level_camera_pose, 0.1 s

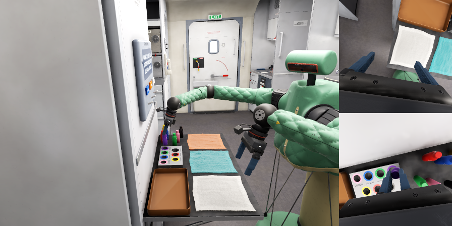R -62 554 1295, -34 94 1, 4 0 100, 20. L 268 460 729, -34 94 1, 2 0 100, 110. Base. Camera 694, -2 31 95, 100 5 0
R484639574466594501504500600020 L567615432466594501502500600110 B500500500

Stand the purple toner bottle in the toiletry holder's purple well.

R484639570466594501504500600015
